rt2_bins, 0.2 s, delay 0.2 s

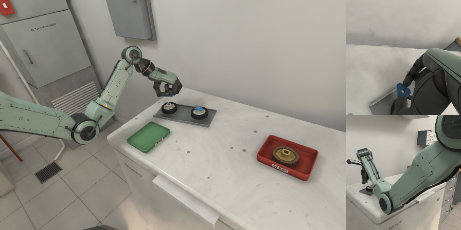R 665 -330 66, 5 2 -100, 40 -92 0, 13, tips 22 32 130, 23 77 131, 8 53 78, -14 50 71. Camera -93 -689 547, 74 35 -58, 34 -93 -13

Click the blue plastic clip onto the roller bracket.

0 122 127 123 129 128 128 255 128 128 128 128 128 128 128 128 128 128 128 128
